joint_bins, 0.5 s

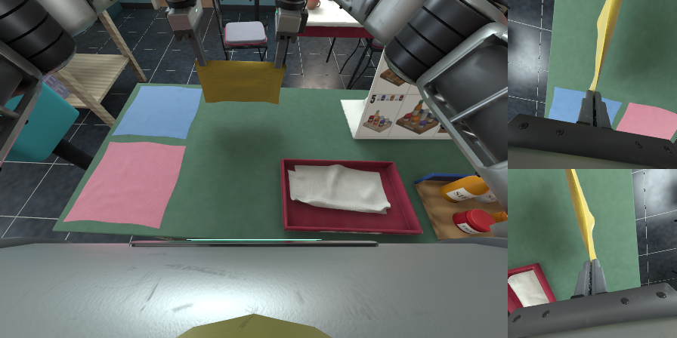R joints 86 5 -70 42 -104 98 -52, 591 -68 185, -1 7 -100, 100 -5 -1, 2. L joints 90 16 -82 45 -92 94 -64, 602 146 185, 0 -8 -100, -100 5 0, 2. Torso joints 408. Base. Head 0 62. Camera 104 0 462, 47 0 -88, 0 -100 0

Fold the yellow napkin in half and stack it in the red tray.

128 134 129 136 129 130 130 5 129 129 129 134 129 130 133 9 128 128 128 128 128 128
